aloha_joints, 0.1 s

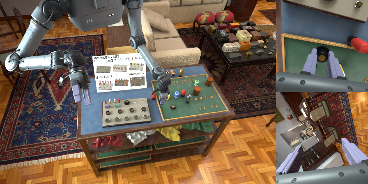R joints 12 52 -24 135 -10 -79 -3, 525 -291 1356, 85 -22 -47, -37 38 -85, 94. L joints 2 0 2 74 2 -75 67, 426 261 905, 1 1 -100, -94 34 0, 27. Torso joints 727. Base. Camera 1114 -352 2030, -57 34 -75, 50 86 0
[0.032, 0.001, 0.027, 1.291, 0.028, -1.317, 1.166, 0.28, 0.211, 0.911, -0.425, 2.350, -0.178, -1.378, -0.046, 1.00, 0.727, 0.000, 0.000, 0.000]

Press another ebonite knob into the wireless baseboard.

[-0.052, -0.007, -0.063, 1.398, 0.078, -1.341, 1.196, 0.22, 0.211, 0.912, -0.425, 2.351, -0.177, -1.378, -0.045, 1.00, 0.727, 0.000, 0.000, 0.000]
